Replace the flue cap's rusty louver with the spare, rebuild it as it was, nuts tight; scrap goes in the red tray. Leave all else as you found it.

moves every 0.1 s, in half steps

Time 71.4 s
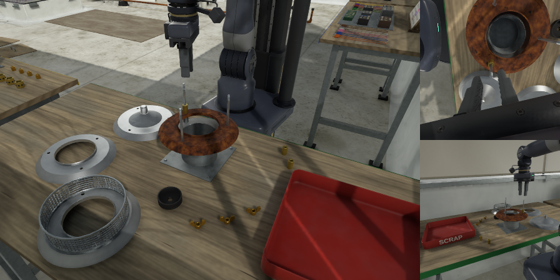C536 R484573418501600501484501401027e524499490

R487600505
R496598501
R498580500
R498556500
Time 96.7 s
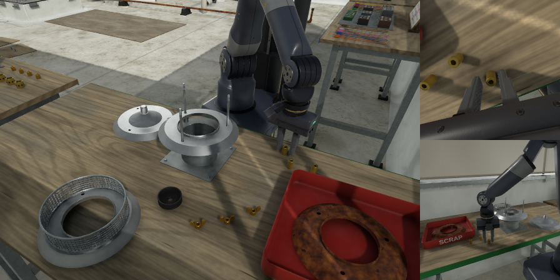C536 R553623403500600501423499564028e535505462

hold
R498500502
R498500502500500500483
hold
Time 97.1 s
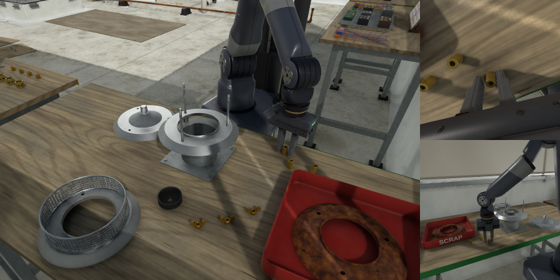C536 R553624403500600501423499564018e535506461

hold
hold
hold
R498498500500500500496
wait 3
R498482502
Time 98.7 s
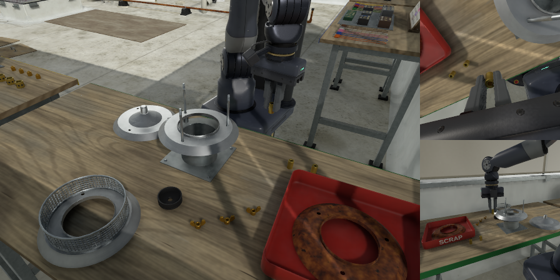C536 R535585399500600501423500564014e527500479

R395436473
R389448472
R383456471
R380466470
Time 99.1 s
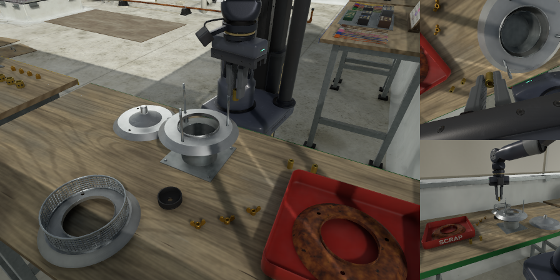C536 R511574393500600501423500564014e523501476

R378474468
R383482471
R393488473
R421492480
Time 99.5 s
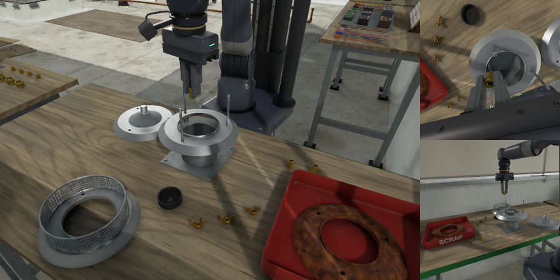C536 R488570386501600501423500564014e516504467

R449496487
R477498496
hold
hold
hold
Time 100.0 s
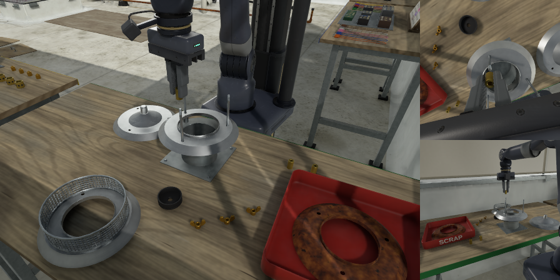C536 R483570385500600501423499564014e514505464

hold
R500514502
R502526502
R502530500
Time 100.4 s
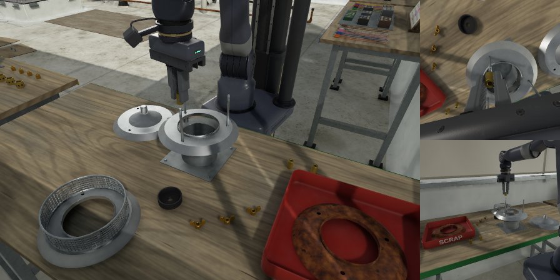C536 R483574385500600501423499564014e514505463

R500528502
R498528502
R498532502
R500550500
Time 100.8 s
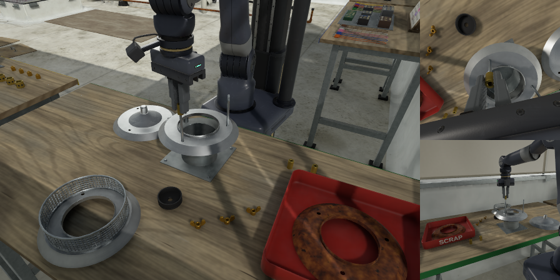C536 R483581385500600501423499564014e513505463

R500566502
R500570502
R500566500
R500550500
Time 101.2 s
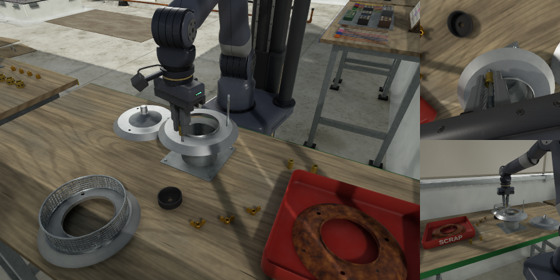C536 R483595385500600501423499564014e512507459

R502532502
R502514502
hold
hold
hold
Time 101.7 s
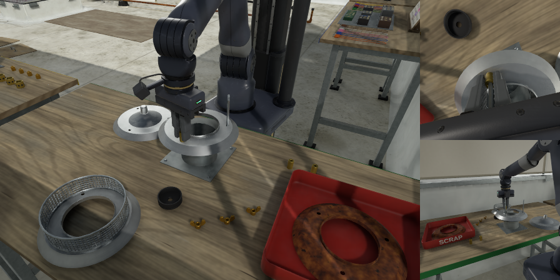C536 R483599385500600501423499564013e512507458

R500498500500500498513
hold
hold
hold
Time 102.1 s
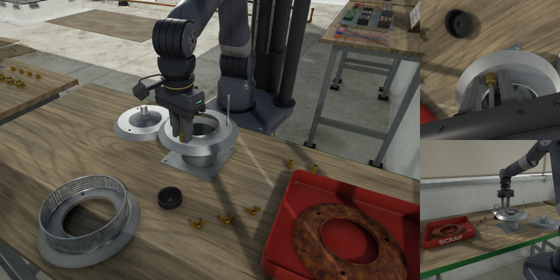C536 R483599385501600501423500564026e512507458

R500488502
R500470502
R501444504
R501416504
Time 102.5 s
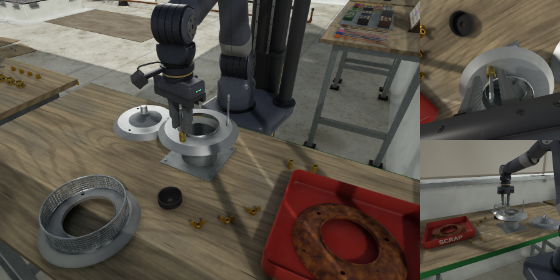C536 R483590385501600501423500564026e512506460

R503404504
R507408503
R527442503
R562480505
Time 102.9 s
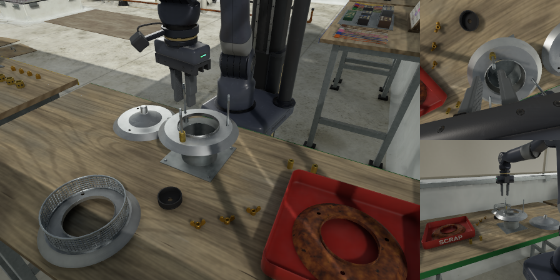C536 R488574385501600501423500564026e515505464

R593514507
R609536508
R616552509500500500500
R616560509
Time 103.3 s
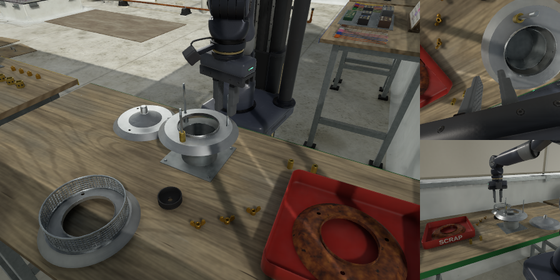C536 R511583387500600501423499564026e521503468

R611564508
R613568507
R607568506
R605572507
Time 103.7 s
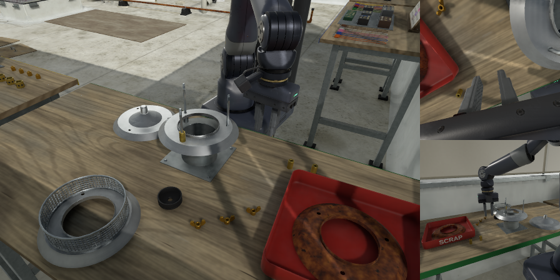C536 R535598388499600501423499564026e527504465

R599576506
R591584505
R566574504
R537556503
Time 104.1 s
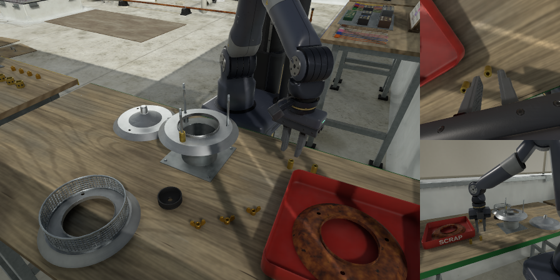C536 R552614389499600501423499564026e534507457

R513534502
hold
hold
hold
hold
